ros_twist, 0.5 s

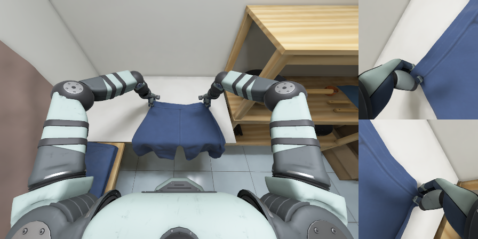R 604 -173 30, -29 -4 -96, 95 9 -29, 0, tips 15 42 101, 20 53 107, 5 50 106, -10 43 103. L 604 169 32, -29 3 -96, -95 11 30, 0, tips 14 -44 99, 20 -51 105, 5 -48 105, -10 -43 102. Base. Head 0 57. Camera 125 0 625, 54 0 -84, 0 -100 0

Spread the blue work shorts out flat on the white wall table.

right_twist: {linear: {x: -0.006, y: -0.006, z: -0.001}, angular: {x: 0.00, y: 0.00, z: 0.00}}
right_gripper: {position: 0.000}
right_thumb: {thumb_x: 0.000, thumb_y: 0.000, thumb_z: 0.000}
right_index: {index_x: 0.000, index_y: 0.000, index_z: 0.000}
right_middle: {middle_x: 0.000, middle_y: 0.000, middle_z: 0.000}
right_ring: {ring_x: 0.000, ring_y: 0.000, ring_z: 0.000}
left_twist: {linear: {x: -0.006, y: -0.006, z: 0.000}, angular: {x: 0.00, y: 0.00, z: 0.00}}
left_gripper: {position: 0.000}
left_thumb: {thumb_x: 0.000, thumb_y: 0.000, thumb_z: 0.000}
left_index: {index_x: 0.000, index_y: 0.000, index_z: 0.000}
left_middle: {middle_x: 0.000, middle_y: 0.000, middle_z: 0.000}
left_ring: {ring_x: 0.000, ring_y: 0.000, ring_z: 0.000}
cmd_vel: {linear: {x: 0.004, y: 0.004}, angular: {z: 0.000}}
head: {pan: 0.00, tilt: 0.00}
